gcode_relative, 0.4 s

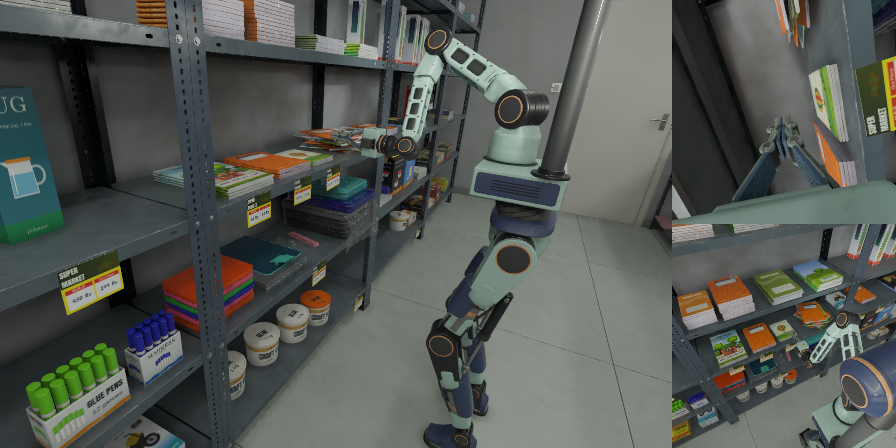R 622 3 1052, 100 -4 3, 3 0 -100, 0. Base. Camera -66 1200 1263, 45 -81 -38, -86 -51 5

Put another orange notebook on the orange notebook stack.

G91 G1 X5.8 Y-93.8 Z18.5 A0.0 B2.6 C-1.1 S0.2
